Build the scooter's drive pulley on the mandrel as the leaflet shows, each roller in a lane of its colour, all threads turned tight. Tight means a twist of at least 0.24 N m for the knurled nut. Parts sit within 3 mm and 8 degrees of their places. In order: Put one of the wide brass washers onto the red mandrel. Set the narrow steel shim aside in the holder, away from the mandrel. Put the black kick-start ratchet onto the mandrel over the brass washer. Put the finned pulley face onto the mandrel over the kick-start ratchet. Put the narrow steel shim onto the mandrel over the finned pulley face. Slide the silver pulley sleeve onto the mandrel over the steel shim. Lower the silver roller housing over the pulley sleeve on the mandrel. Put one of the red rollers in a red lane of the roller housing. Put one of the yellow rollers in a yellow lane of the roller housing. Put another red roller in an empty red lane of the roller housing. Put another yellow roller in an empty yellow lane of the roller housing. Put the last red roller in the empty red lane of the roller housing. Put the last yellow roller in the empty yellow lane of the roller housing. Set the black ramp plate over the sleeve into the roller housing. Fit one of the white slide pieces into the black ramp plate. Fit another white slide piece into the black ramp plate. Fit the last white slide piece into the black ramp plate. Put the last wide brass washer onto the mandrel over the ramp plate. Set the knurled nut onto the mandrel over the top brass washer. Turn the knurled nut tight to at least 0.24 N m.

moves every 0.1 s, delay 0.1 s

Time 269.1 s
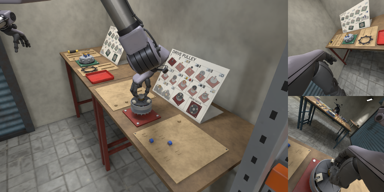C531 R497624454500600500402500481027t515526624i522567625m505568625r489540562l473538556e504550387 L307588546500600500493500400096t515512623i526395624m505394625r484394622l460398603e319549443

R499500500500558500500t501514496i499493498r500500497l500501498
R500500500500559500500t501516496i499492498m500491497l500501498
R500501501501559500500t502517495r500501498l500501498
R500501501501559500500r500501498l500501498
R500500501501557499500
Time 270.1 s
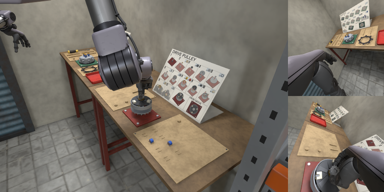C531 R497624455498600500526501596027t515526624i522567625m505568625r488542556l472540551e475551356 L307589546500600500493500400096t515512623i526395624m505394625r484394622l460398603e319549443

R501500501500559498500
R501500501500558499500
R501500501499560499500
R502500500499559499500
R501500500499559499500
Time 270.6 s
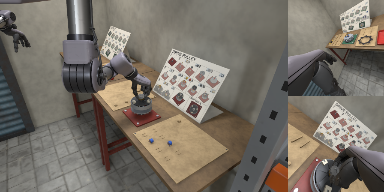C531 R497624455499600501596501526027t515526624i522567625m505568625r488542556l472540551e454559372 L307589546500600500493500400096t515512623i526395624m505394625r484394622l460398603e319549443

R501500500499558500500
R501500500499558500500
R501500499499558500500
R501500499498556501500t502515496i500494498m500493498r500501500
R501500500498540501500t501506499i500497499m500497499
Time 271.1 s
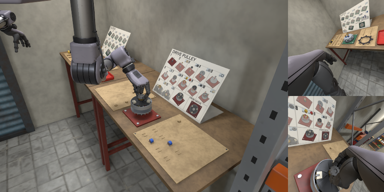C531 R497624455501600502572501431027t515526624i522567625m505568625r488542556l472540551e458563397 L307589546500600500493500400096t515512623i526395624m505394625r484394622l460398603e319549443

R500499500498517501500t500499500i500501500m500501500r500499500
R500500499499504501500r500499500
Rt500499500i500501500
R500500500i500501500m500501500
Rt500499500i500502500m500502500
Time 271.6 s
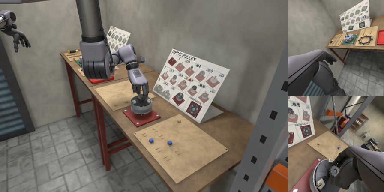C531 R497624455500600500552500415031t514523624i522568625m505569625r488542556l472540551e460563400 L307589546500600500493500400096t515512623i526395624m505394625r484394622l460398603e319549443

Rt500496500i500504500m500504500
hold
Ri500504500r500500502l500499502
Rt501499500m500501500r500499505l500499504
Rm500501500r500499505l500499505
Rr500499506l500499505
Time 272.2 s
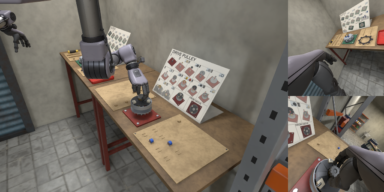C531 R497624455500600500553500415039t514520624i523573625m505573625r488541558l472539553e460563400 L307589546500600500493500400096t515512623i526395624m505394625r484394622l460398603e319549443

Rr500499505l500499504
Rr500500504l500499503
R500500500500499500500l500499502
R500500500501481500500r500500501
R499500500501459500500r500500501l500500501
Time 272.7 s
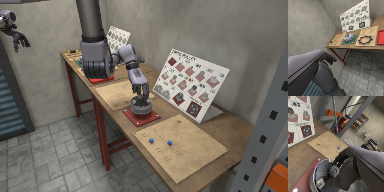C531 R498624455500600500555500416040t515519624i523574625m505574625r489540565l473538559e459563398 L307589546500600500493500400096t515512623i526395624m505394625r484394622l460398603e319549443

R498501499500446500500
R499500499500441499500
R500499500501441499500
R499500499501440499500
R499500499501441500500
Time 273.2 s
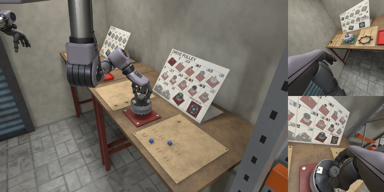C531 R497624455499600500599501486040t515519624i523574625m505574625r489540566l473538560e453561380 L307589546500600500493500400096t515512623i526395624m505394625r484394622l460398603e319549443

R499499499501440500500
R500499499501441500500
R500499499501440500500
R500499500501441500500
R500499500501441501500
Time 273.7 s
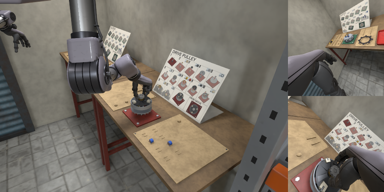C531 R497624455500600499552501585040t515519624i523574625m505574625r489540566l473538560e471552357 L307589546500600500493500400096t515512623i526395624m505394625r484394622l460398603e319549443

R500499500501443501500
R501499500501443501500
R500499499501443501500
R500499499500441501500
R501499500500441501500
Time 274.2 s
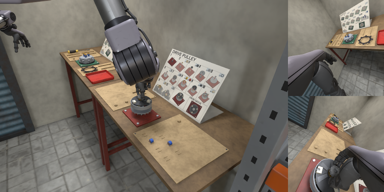C531 R497624454501600500456500590040t515519624i523574625m505574625r489540566l473538560e502542362 L307589546500600500493500400096t515512623i526395624m505394625r484394622l460398603e319549443

R500499501500440501500
R500498500500440501500
R500498500499440501500
R500499500499440501500
R500500501499442501500t500501500
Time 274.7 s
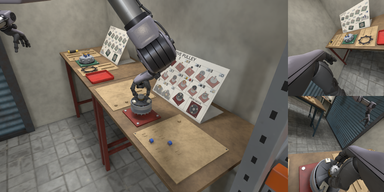C531 R497624454501600501400501507040t515519624i523574625m505574625r489540566l473538560e505548384 L308589546500600500493500400096t515512623i526395624m505394625r484394622l460398603e319549443

R499499501498458501500t500504500i500496500m500496500
R499499501498479500500t500505500m500495500
Rt500505500i500496500
R501500499t500504500i500496500m500495500
Rt500499500i500496500m500495500
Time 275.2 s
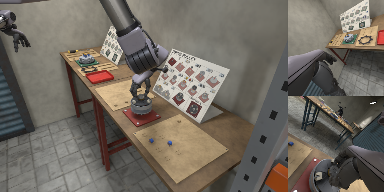C531 R497624454500600500408500460031t515524624i523570625m505569625r489540566l473538560e498553394 L307589546500600500493500400096t515512623i526395624m505394625r484394622l460398603e319549443

Ri500498500m500498500
Rt501506499m500498499r500500499l500500499
Rt501513497i500496499m500496498r500500497l500500497
Rt501519495i499492498m500493497
Rt501516496m500492497r500500497
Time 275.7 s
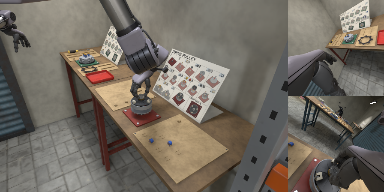C531 R497624454500600500408500460027t515526624i522568625m505568625r489540564l473538557e498553394 L307589546500600500493500400096t515512623i526395624m505394625r484394622l460398603e319549443

R500500499500516500500t502516496i499491498m500491497r500500497l500500498
R499500499500539500500l500500498
R500500499500554500500r500500497l500500498
R499500500501558500500r500500497l500500498
R499500500501560500500
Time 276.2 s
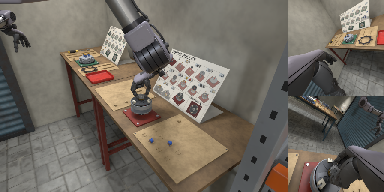C531 R497624454501600499403501523027t515526624i522567625m505567625r489540560l473538554e507546379 L307589546500600500493500400096t515512623i526395624m505394625r484394622l460398603e319549443

R500500500501560501500r500501497l500501498
R500500500501560501500
R500500500501559500500
R499500500501558499500r500501499l500501498
R499500501501557499500
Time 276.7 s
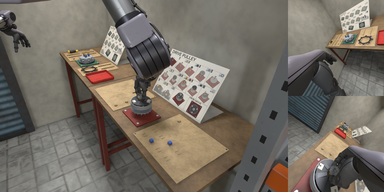C531 R497624454499600499472501596027t515526624i522568625m505567625r488541557l473539552e496544358 L307589546500600500493500400096t515512623i526395624m505394625r484394622l460398603e319549443

R500500501501556499500
R500500501501559499500
R500500501500559499500
R500500501500560499500
R500500501500559499500
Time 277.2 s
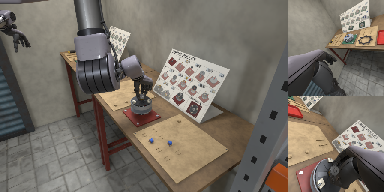C531 R497624455498600500566501575027t515526624i522567625m505567625r488542556l472539551e465554359 L307589546500600500493500400096t515512623i526395624m505394625r484394622l460398603e319549443

R500500501500559499500
R501500501499559499500
R501500501499560499500
R501500500499559499500
R501500500499560500500
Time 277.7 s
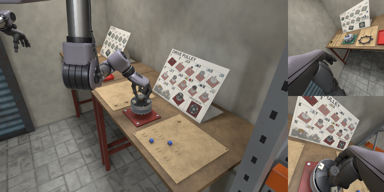C531 R497624455499600501598501480027t515525624i522567625m505567625r488542556l472539551e453561381 L307589546500600500493500400096t515512623i526395624m505394625r484394622l460398603e319549443

R501500500499559500500
R501500500499559500500m500493498r500501500l500501500
R500499500498545500500t501508498i500497499m500497499
R500499500498523500500t501500500i500501500m500499500r500499500l500499500
Rt501499500m500500499r500499500l500499500
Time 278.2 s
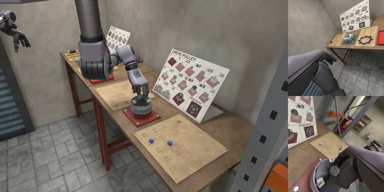C531 R497624455500600501554501416028t514525624i522568625m505567625r488543556l472540551e459563398 L307589546500600500493500400096t515512623i526395624m505394625r484394622l460398603e319549443

Rm500501500
Rt500499500i500501500
Rt500499500i500502500m500502500
Rt500495500i501506500m500505500r500500501l500500501
Rt500496500r500499505l500499504
Rt500498500i500503500l500499505
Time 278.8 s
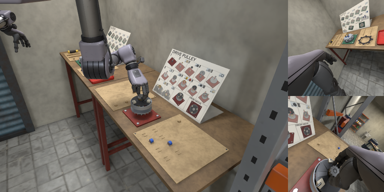C531 R497624455500600500553500415038t515520624i523573625m505572625r488541557l473539552e460563400 L307589546500600500493500400096t515512623i526395624m505394625r484394622l460398603e319549443

Rr500499506l500500505
Rm500501500r500499505l500499505
Rr500499504
Rr500500503
hold
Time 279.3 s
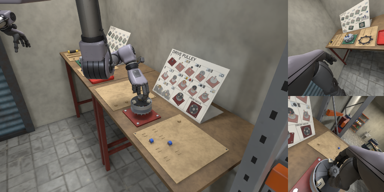C531 R497624455500600500553500415039t515520624i523574625m505574625r489540565l473537559e460563400 L307589546500600500493500400096t515512623i526395624m505394625r484394622l460398603e319549443

hold
R500500500500486501500
R500501500501464501500
R499501499501447500500
R499501499500441500500
R500500500500440499500
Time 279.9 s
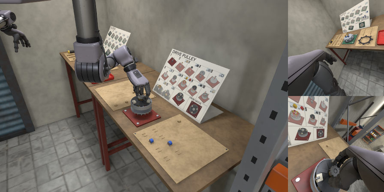C531 R497624455499600501583501444039t515520624i523574625m505574625r489540566l473537559e455563391 L307589546500600500493500400096t515512623i526395624m505394625r484394622l460398603e319549443

R500500500501440499500
R499500499501440500500
R499499499501441500500
R500499500502440500500
R500499499502440500500
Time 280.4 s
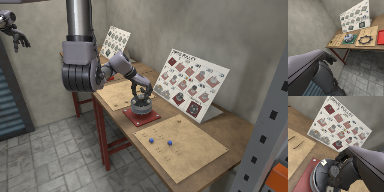C531 R497624455499600499585501553039t515520624i523574625m505574625r489540566l473537559e461556363 L307589546500600500493500400096t515512623i526395624m505394625r484394622l460398603e319549443

R500499499501441501500
R500499499501441501500
R500499500501441501500
R500499500501441501500
R500499500501443501500
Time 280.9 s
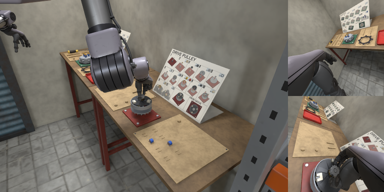C531 R497624454500600499497501600039t515520624i523574625m505574625r489540566l473537559e490546357 L307589546500600500493500400096t515512623i526395624m505394625r484394622l460398603e319549443

R500499500501444501500
R501499500500442501500
R500499500500441502500
R500499500500442502500
R500499500500441502500
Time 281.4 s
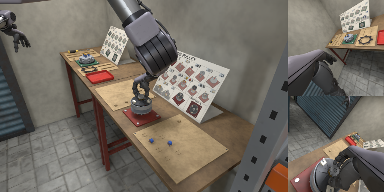C531 R497624454500600500414500551039t515520624i523574625m505574625r489540566l473537559e508543374 L307589546500600500493500400096t515512623i526395624m505394625r484394622l460398603e319549443

R500499501500440501500
R500499501499440500500
R500499500499451500500t500503500i500497500m500497500
R499498500498472500500t500505500i500495500m500495500
R500499499m500495500
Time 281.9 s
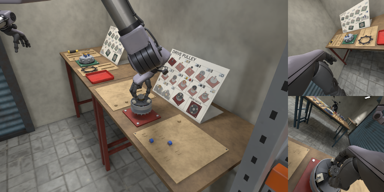C531 R497624455499600501408500460037t515521624i523572625m505573625r489540566l473537559e498553394 L307588546500600500493500400096t515512623i526395624m505394625r484394622l460398603e319549443

R501500499499499500500t500504500i500495500m500495500
Rt501499500i500495500m500495500
R500500500i500497500m500500499
Rt501506499m500498499
Rt501514497i500495498m500495498r500500497l500500498
Rt501519495i499492497m500492497
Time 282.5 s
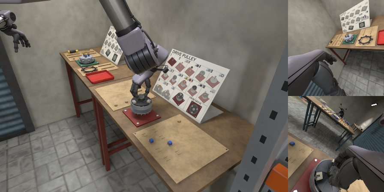C531 R497624454499600500410499457029t515524624i522568626m505568625r489540566l473537559e498554395 L307589546500600500493500400096t515512623i526395624m505394625r484394622l460398603e319549443

Rt501511497i500494498m500494498r500500497l500500497
R499500500500511500500t501510498r500500497
R499500500500532500500l500500498
R500500500500550500500r500500497l500500498
R500500500500557500500t500512498r500500497l500500498
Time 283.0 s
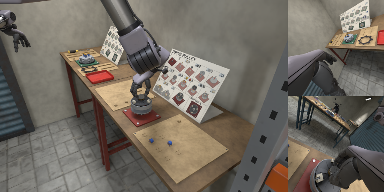C531 R497624454500600500401500485028t515525624i522567625m505568625r489540561l473537556e504549386 L307589546500600500493500400096t515512623i526395624m505394625r484394622l460398603e319549443

R500500501500559500500t501513497i499493499m500493498l500501498
R500500501500560500500t501515496i499492498r500501497l500501498
R500500501501559500500m500492497l500501498
R500500501501557500500l500501498
R500500501501557500500r500501499
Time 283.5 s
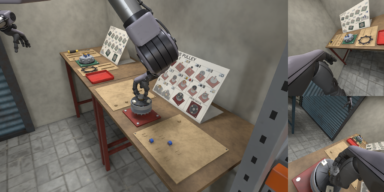C531 R497624454499600499437501577027t515526624i522567625m505568625r488541557l473538552e504542363 L307589546500600500493500400096t515512623i526395624m505394625r484394622l460398603e319549443

R500500501501557500500
R500500501501556499500
R501500501500558499500r500501499l500501499
R501500501499558499500
R501500501499558499500
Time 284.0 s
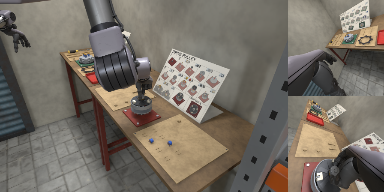C531 R497624455498600500522500597027t515526624i522567625m505568625r488542556l472539551e479550355 L307589546500600500493500400096t515512623i526395624m505394625r484394622l460398603e319549443

R501500501499559499500
R502500500499560499500
R502500500499560499500
R502500500499559499500
R501500500498559499500
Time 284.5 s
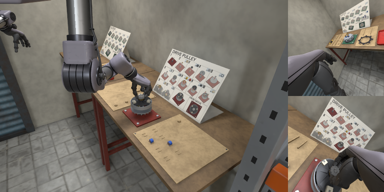C531 R497624455498600501598501519027t514526624i522567625m505568624r488543555l472540550e454560374 L307589546500600500493500400096t515512623i526395624m505394625r484394622l460398603e319549443

R501500499498559500500t503516496
R501500499498559500500
R501500499498560500500
R501500499498553501500t501510498i500495499m500495499
R501500499499531501500t500502500i500499500m500499500
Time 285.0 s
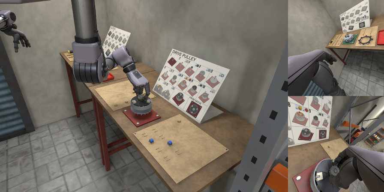C531 R497624455500600501566501425027t515526624i522567625m505568624r488543555l472540550e459563398 L307589546500600500493500400096t515512623i526395624m505394625r484394622l460398603e319549443

Rt499500500i500501500m500501500
Rt500499500
R500500500i500501500m500501500
Rt500499500i500501500m500501500
Rt500497500i500504500m500504500
Rt500496500
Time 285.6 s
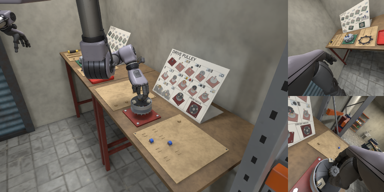C531 R497624455499600500553501415033t515522624i522569625m505570625r488543555l472540550e461563400 L307589546500600500493500400096t515512623i526395624m505394625r484394622l460398603e319549443

Rm500502500r500500501
Rt500499500i500502500m500501500r500498505l500499504
Rm500501500r500497506
Rr500497507l500499504
Ri500501500r500499506l500499505
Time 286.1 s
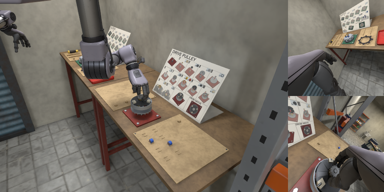C531 R497624455499600500553501415039t515520624i523573625m505573625r489540561l473539554e461563400 L307589546500600500493500400096t515512623i526395624m505394625r484394622l460398603e319549443

hold
Rl500499504
R500500500500494500500r500500501
R500500500500473500500
R499501500500453500500
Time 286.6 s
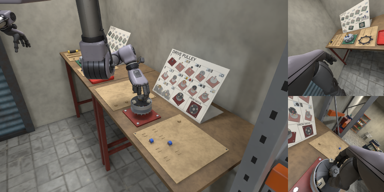C531 R498624455499600500565501424039t515520624i523574625m505573625r489540566l473538559e459563397 L308589546500600500493500400096t515512623i526395624m505394625r484394622l460398603e319549443

R498501499500443499500
R499500500501441499500
R499499500501440499500
R499499499501440500500
R499499499501441500500
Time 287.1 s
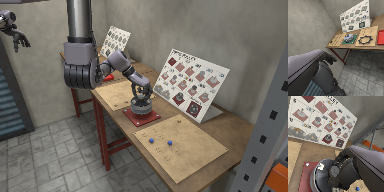C531 R497624455499600499599501516039t515520624i523574625m505573625r489540566l473538559e454560373 L307589546500600500493500400096t515512623i526395624m505394625r484394622l460398603e319549443

R499500499501441500500
R500500499501440500500
R500499499501440501500
R500499500501439501500
R500499500501441501500
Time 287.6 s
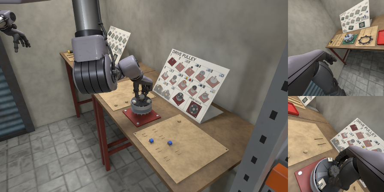C531 R497625455500600498535501594039t515520624i523574625m505573625r489540566l473538559e474552356 L307589546500600500493500400096t515512623i526395624m505394625r484394622l460398603e319549443

R500499500501443501500
R500499499501443501500
R500499500500441501500
R501499500500441502500
R500498501500441502500
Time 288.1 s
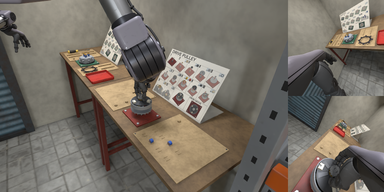C531 R497625454502600499448501585039t515520624i523574625m505573625r489540566l473538559e499544360 L307589546500600500493500400096t515512623i526395624m505394625r484394622l460398603e319549443

R500498500500440502500
R500499500499440502500
R500499501499440501500
R500499501499439501500
R499499500499445501500t500502500i500499500m500499500
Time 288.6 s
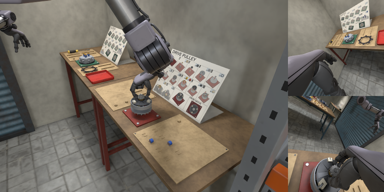C531 R497625454501600501401501487039t515520624i523574625m505573625r489540566l473538559e503550387 L307589546500600500493500400096t515512623i526395624m505394625r484394622l460398603e319549443

R499499500498465501500t500505500i500496500m500496500
R500499500t500505500
Rt500505500i500496500m500496500
Rt500505500i500496500m500496500
R499500500500500500500t501500500i500496500m500501500
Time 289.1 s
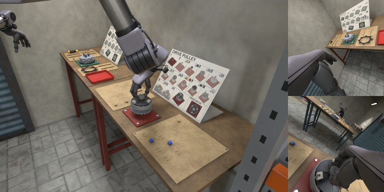C531 R497624454500600500409500458030t515524625i522570625m505570625r489540566l473538559e497554395 L307589546500600500493500400096t515512623i526395624m505394625r484394622l460398603e319549443

Ri500496500
Rt501505499i500499500m500498500
Rt501513497i500497499m500495499r500501498l500500498
Rr500500497
R500500500500505500500t500509498m500497499l500500497
R499500500500525500500t500510498m500496499r500500497
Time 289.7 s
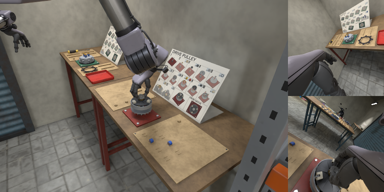C531 R497624454500600500409500458028t515526624i522568625m505569625r489540564l473538558e497554395 L307589546500600500493500400096t515512623i526395624m505394625r484394622l460398603e319549443

R499500500500546500500t500512497i500495499m500495498r500500497l500500498
R499500499500557500500t501513497l500500498
R499500500501559500500t502514496i500494498m500494498r500500497l500500498
R499500500501560500500t503516496i500493498m500493498l500500498
R499500501501559500500t503518495r500501497l500501498
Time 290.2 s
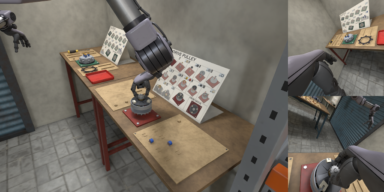C531 R497624454500600499409501540027t514527624i522568625m505568625r489540559l473538554e508543373 L307589546500600500493500400096t515512623i526395624m505394625r484394622l460398603e319549443

R499500501501559500500t503517496m500492498l500501498
R499500501501560500500r500501498l500501498
R499500501501559499500i499492499r500501499
R499500501501557499500
R499500501501558498500i499492498r500502499l500501499
